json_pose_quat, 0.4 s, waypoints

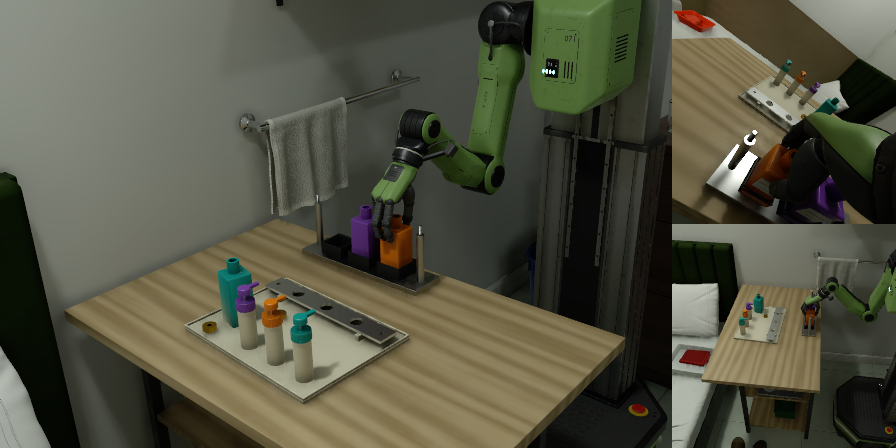R 490 -149 871, -2 1 -100, 100 1 -2, 43, tips 15 18 124, 23 76 125, 6 76 125, -10 43 55. Base. Camera 1581 770 1505, -65 -65 -40, -69 72 -5
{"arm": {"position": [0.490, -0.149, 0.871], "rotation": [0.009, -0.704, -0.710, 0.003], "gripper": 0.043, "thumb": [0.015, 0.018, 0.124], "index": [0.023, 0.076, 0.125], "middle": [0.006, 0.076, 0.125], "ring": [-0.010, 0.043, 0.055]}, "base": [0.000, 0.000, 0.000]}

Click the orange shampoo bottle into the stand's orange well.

{"arm": {"position": [0.489, -0.150, 0.875], "rotation": [0.014, -0.703, -0.711, 0.007], "gripper": 0.029, "thumb": [0.018, 0.051, 0.114], "index": [0.022, 0.059, 0.121], "middle": [0.005, 0.060, 0.120], "ring": [-0.010, 0.042, 0.056]}}
